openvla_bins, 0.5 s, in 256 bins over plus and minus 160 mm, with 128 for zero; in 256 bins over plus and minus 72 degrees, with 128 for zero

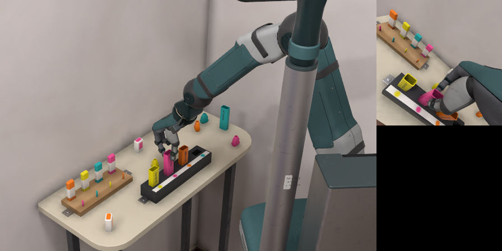R -54 78 1643, 8 87 48, -75 -27 60, 6, tips 16 31 125, 16 60 126, 6 44 68. Base. Camera 1083, 3 -83 -56

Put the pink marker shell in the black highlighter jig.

128 139 136 128 128 128 0 128 128 128 128 128 128 128 128 128 128 128 128
